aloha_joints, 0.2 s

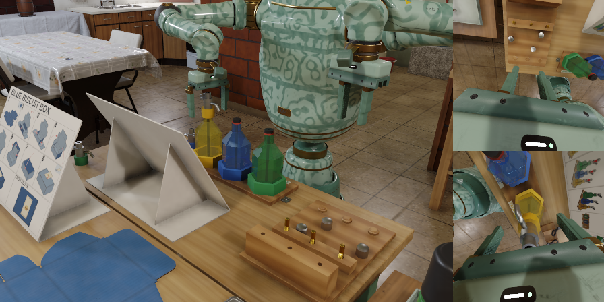R joints 97 30 -97 116 118 -101 31, 398 -86 190, 0 0 -100, 100 -4 0, 110. L joints 141 81 -123 116 140 -117 73, 391 410 307, 1 -1 -100, 0 -100 1, 39. Torso joints 319. Base. Camera 1096 867 590, -57 -71 -42, -78 63 1
[2.466, 1.406, -2.144, 2.019, 2.438, -2.051, 1.280, 0.35, 1.691, 0.516, -1.685, 2.031, 2.054, -1.771, 0.534, 1.00, 0.319, 0.000, 0.000, 0.000]

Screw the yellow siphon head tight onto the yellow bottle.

[2.466, 1.407, -2.144, 2.020, 2.438, -2.051, 1.281, 0.35, 1.636, 0.524, -1.624, 2.035, 2.054, -1.841, 0.087, 1.00, 0.319, 0.000, 0.000, 0.000]
